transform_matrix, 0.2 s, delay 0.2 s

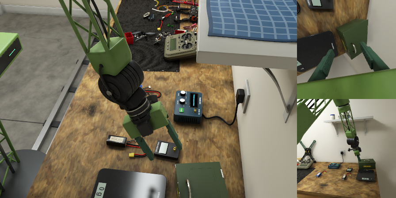R 849 -288 159, 49 -18 -85, 87 16 47, 77. Camera 881 -823 843, -11 73 -67, 99 14 -1
matrix: -0.052 0.869 0.493 0.849 0.970 0.162 -0.183 -0.288 -0.238 0.468 -0.851 0.159; gripper: 0.077

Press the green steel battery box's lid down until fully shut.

matrix: -0.053 0.869 0.492 0.790 0.970 0.162 -0.182 -0.266 -0.237 0.468 -0.851 0.210; gripper: 0.104
